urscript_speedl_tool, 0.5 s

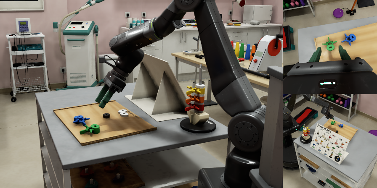R -159 397 1212, -55 82 -18, -32 0 95, 59. Base. Camera 528, 0 29 96, 100 0 0

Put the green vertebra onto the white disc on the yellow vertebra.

speedl(in_tool([-0.017, 0.004, 0.104, 0.11, 0.01, -0.15]), a=5)
rq_move(119)
set_base([0.000, 0.000, 0.000])
